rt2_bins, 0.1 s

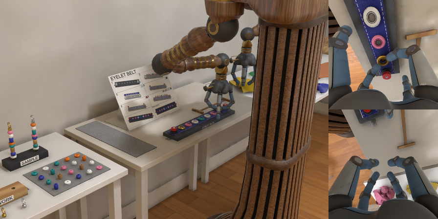R 318 -497 146, 0 0 -100, 37 -93 0, 42, tips 0 -31 179, 31 1 179, 0 31 179, -31 0 179. L 345 -264 40, 0 0 -100, 90 44 0, 29, tips 0 25 163, 116 0 177, 1 -24 163, -116 0 177. Base. Camera -726 1727 942, 55 -75 -38, -81 -59 1

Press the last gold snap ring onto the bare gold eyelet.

0 128 128 128 128 128 128 201 128 128 128 128 128 128 128 128 128 128 128 128 128 128 126 128 128 128 236 128 128 127 128 128 128 128 128 128 128 128 128 128 128 128
